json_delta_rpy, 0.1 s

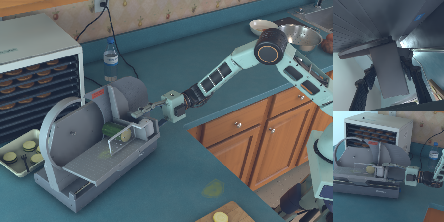R 712 90 172, 64 77 -6, -21 10 -97, 66. Camera 511 1172 1069, 8 -79 -60, -98 -16 8

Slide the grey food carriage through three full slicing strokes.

{"arm": {"position": {"x": 10.6, "y": 20.1, "z": 0.0}, "grip": 0.44}}
